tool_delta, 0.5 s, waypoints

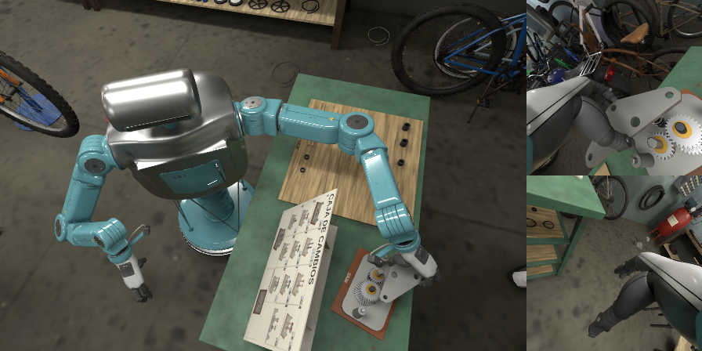R -435 1009 208, -3 100 9, 26 10 -96, 96, tips 15 -12 123, 21 106 124, 4 106 125. L 330 856 185, -1 100 0, -85 -1 52, 71, tips 15 -3 125, 23 -89 126, 6 -89 125. Base. Camera 1026, -5 87 49, 100 6 0

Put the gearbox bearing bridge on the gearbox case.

R500500499499500500500 L519502501501500501486t501474499i499513500m501514499 B500500500
